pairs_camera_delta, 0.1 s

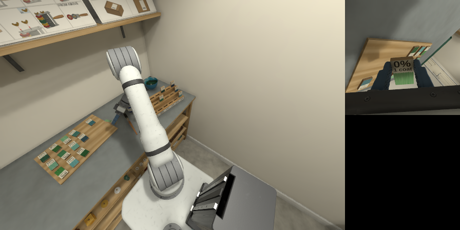R -390 41 775, -54 84 11, 25 28 -93, 39. Base. Camera 1574, 0 -65 -76

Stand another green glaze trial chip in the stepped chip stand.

position x=+35 y=-19 z=+5 rotation rx=-15.8 ry=+17.8 rz=+14.7 grip=-9 | base forward=+0 left=+0 turn_left=+0.0
